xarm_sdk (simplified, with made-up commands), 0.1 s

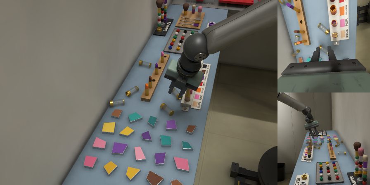R 628 281 81, 26 -20 -94, -96 4 -28, 26. Base. Camera 500 1000 689, 26 -72 -64, -95 -32 -3
arm.set_servo_cartesian([628.1, 281.1, 81.1, -163.7, -10.4, -95.5])
arm.set_gripper_position(199)
base.move(0.0, 0.0, 0.0)

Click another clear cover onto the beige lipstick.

arm.set_servo_cartesian([635.7, 291.3, 71.7, -166.6, -19.8, -73.2])
arm.set_gripper_position(248)
base.move(0.1, 0.0, 0.0)
